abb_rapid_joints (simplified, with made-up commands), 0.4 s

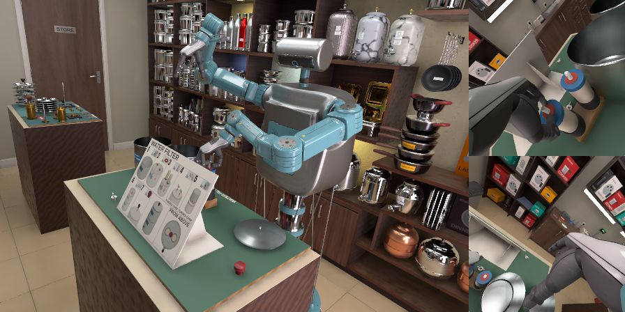R joints 114 45 -55 102 82 -114 52, 442 -239 514, 0 0 -100, 100 0 0, 72, tips 15 -12 123, 15 105 124, 6 44 74. L joints 76 7 -82 105 36 -94 78, 435 -66 173, 1 0 -100, -98 22 -1, 14, tips 17 -26 107, 17 -66 109, 6 -45 65. Torso joints 380. Base. Camera 997 896 632, -54 -77 -34, -83 55 7
T_ROB_R: MoveAbsJ [113.9,44.9,-55.1,101.9,81.8,-114.0,51.6], v10, fine, tool0;
T_ROB_R: g_MoveTo 71.8;
T_ROB_R: Set_thumb [15.2,-12.3,123.0];
T_ROB_R: Set_index [15.1,105.4,123.7];
T_ROB_R: Set_middle [6.0,43.6,74.4];
T_ROB_L: MoveAbsJ [75.9,6.9,-82.2,105.4,36.5,-93.8,78.5], v10, fine, tool0;
T_ROB_L: g_MoveTo 14.4;
T_ROB_L: Set_thumb [17.0,-25.8,107.2];
T_ROB_L: Set_index [17.3,-65.6,108.5];
T_ROB_L: Set_middle [6.2,-44.9,64.5];
Set_torso [379.7];
Set_base [0.0,0.0,0.0];

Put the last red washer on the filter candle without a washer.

T_ROB_R: g_MoveTo 71.7;
T_ROB_R: Set_thumb [15.0,-12.0,123.1];
T_ROB_R: Set_index [15.5,105.6,124.2];
T_ROB_R: Set_middle [6.1,43.9,74.7];
T_ROB_L: MoveAbsJ [76.5,6.8,-81.4,105.7,37.3,-94.6,78.2], v20, fine, tool0;
T_ROB_L: g_MoveTo 20.7;
T_ROB_L: Set_thumb [16.5,-20.4,107.2];
T_ROB_L: Set_index [17.0,-71.6,108.2];
T_ROB_L: Set_middle [6.2,-44.4,66.5];
Set_base [-0.2,-0.1,0.0];
